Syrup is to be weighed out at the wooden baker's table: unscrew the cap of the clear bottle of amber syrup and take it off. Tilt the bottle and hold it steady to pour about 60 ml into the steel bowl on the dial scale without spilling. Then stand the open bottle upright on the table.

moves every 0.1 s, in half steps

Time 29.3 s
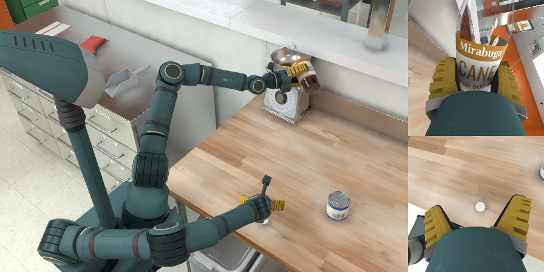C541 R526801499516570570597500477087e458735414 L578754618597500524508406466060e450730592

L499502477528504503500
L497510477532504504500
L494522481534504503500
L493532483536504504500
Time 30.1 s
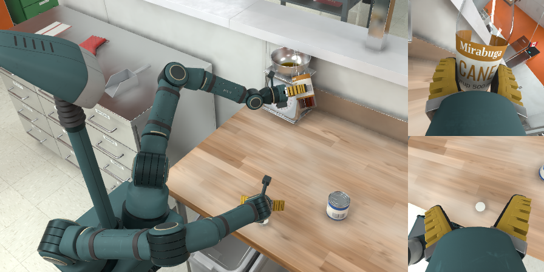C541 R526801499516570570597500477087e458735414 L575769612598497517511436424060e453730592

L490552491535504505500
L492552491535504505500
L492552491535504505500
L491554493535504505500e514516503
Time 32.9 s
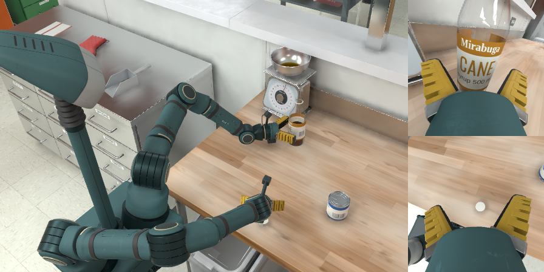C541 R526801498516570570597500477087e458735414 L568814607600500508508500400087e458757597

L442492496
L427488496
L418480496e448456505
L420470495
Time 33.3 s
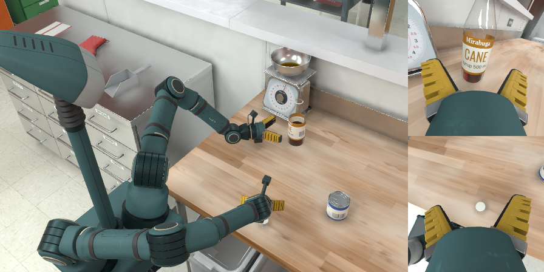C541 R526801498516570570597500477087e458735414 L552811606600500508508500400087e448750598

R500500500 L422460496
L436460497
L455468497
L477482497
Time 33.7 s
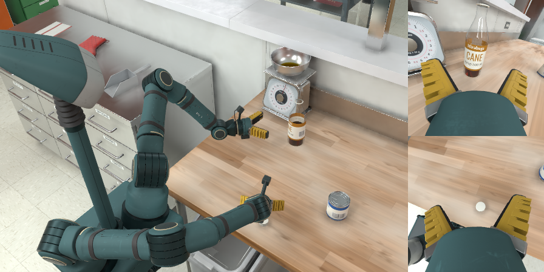C541 R526801498516570570597500477087e458735414 L540803605600500508508500400087e437739597

hold
L498498501
hold
hold
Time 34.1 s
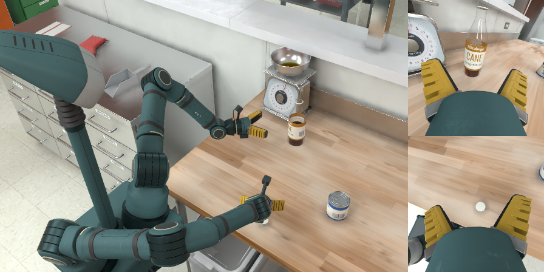C541 R526801499516570570597500477087e458735414 L539803605600500508508500400087e436738596

hold
hold
L502502499
hold
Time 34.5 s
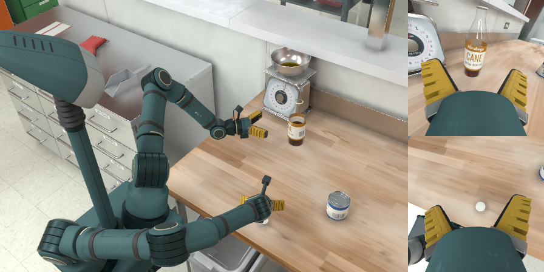C541 R526801498516570570597500477087e458735414 L539803605600500508508500400087e437738596

hold
hold
hold
hold
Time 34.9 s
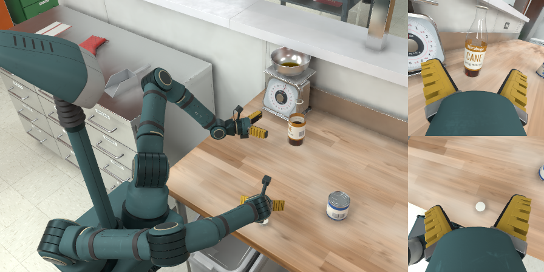C541 R526801498516570570597500477087e458735414 L539803605600500508508500400087e437738596

hold
hold
hold
hold
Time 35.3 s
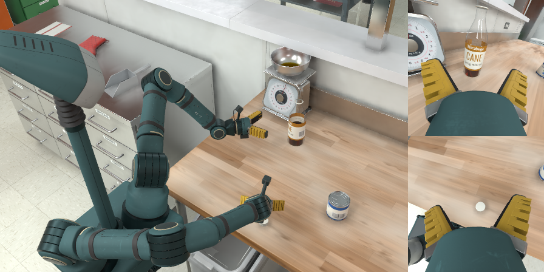C541 R526801498516570570597500477087e458735414 L539803605600500508508500400087e437738596

hold
hold
hold
hold
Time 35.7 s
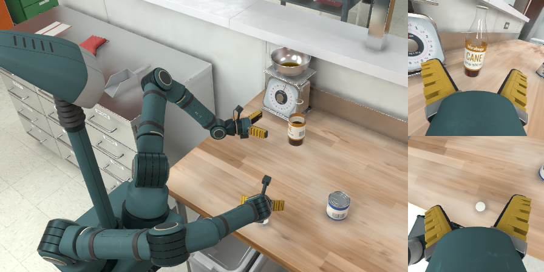C541 R526801498516570570597500477087e458735414 L539803605600500508508500400087e437738596

hold
hold
hold
hold
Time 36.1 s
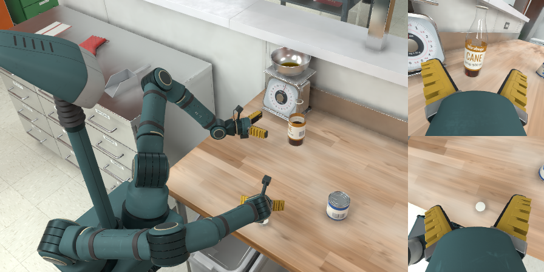C541 R526801498516570570597500477087e458735414 L539803605600500508508500400087e437738596

done
